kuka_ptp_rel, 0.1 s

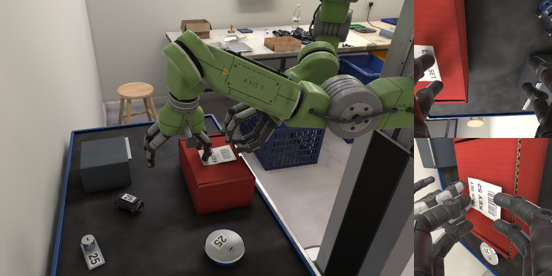R joints -51 -37 55 104 110 109 8, 429 -1 120, 73 -3 -68, -68 3 -73, 25, tips 19 -21 147, 18 20 147, -18 21 147, -18 -21 146. L joints -15 8 64 41 63 -132 -111, 567 -2 103, 7 -27 -96, 100 2 7, 108, tips 18 60 147, 18 -64 146, -18 -60 147, -18 60 147. Torso joints 816. Base. Camera 671 582 518, -24 -81 -53, -96 28 2

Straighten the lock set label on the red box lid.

R: PTP_REL {A1 -0.04, A2 -0.05, A3 0.01, A4 0.05, A5 -0.04, A6 0.02, A7 0.01}
R: GRIP(26.0)
L: PTP_REL {A1 -0.02, A2 -0.08, A3 0.07, A4 0.04, A5 0.01, A6 -0.03, A7 0.04}
L: GRIP(93.4)
L: SET_index({index_x 0.0, index_y 1.6, index_z 0.2})
